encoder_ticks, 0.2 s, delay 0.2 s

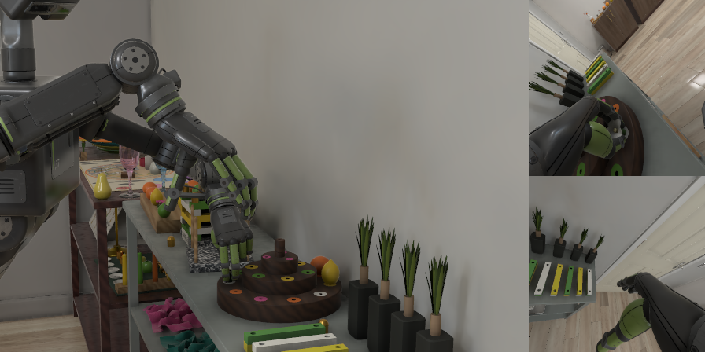R joints 80 86 -54 109 -103 84 -147, 433 -454 318, 0 0 -100, 98 -22 0, 96, tips 15 -12 123, 21 106 124, 4 106 125, -13 107 122, -28 104 102. L joints 59 40 -77 111 63 -52 -6, 427 41 54, 11 2 -99, -29 96 -2, 9, tips 15 -34 123, 24 -57 124, 6 -58 124, -10 -43 56, -22 -42 50. Torso joints 423. Base. Camera 532 -1556 580, -2 98 -19, 100 2 1
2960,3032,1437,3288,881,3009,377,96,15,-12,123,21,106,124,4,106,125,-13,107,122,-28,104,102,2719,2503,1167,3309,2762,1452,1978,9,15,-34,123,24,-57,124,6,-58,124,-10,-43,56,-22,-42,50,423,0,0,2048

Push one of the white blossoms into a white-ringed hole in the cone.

2960,3032,1437,3288,881,3009,377,96,15,-12,123,21,106,124,4,106,125,-13,107,122,-28,104,102,2719,2503,1167,3309,2761,1453,1978,46,14,-11,124,24,-81,125,6,-81,125,-10,-43,60,-21,-40,55,423,0,0,2048
